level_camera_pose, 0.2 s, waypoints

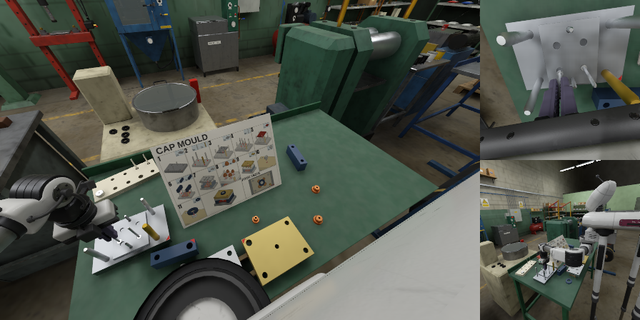R -368 501 177, 0 100 0, 85 0 53, 5. Base. Head -26 47. Camera 607, 0 73 68, 100 0 0
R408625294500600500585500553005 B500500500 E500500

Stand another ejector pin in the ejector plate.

R408628294500600500585500553000
